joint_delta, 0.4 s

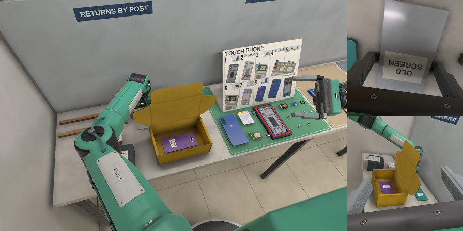R joints -2 32 17 131 -73 68 -69, 445 -228 1159, 36 93 -7, 85 -30 43, 110. L joints 69 24 -87 51 -102 74 -151, 745 239 833, 0 0 -100, -1 100 0, 95. Torso joints 721. Base. Camera 133 290 1642, 56 -19 -81, -27 -96 4

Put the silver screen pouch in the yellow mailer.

L500501500502500501501494 B500500500
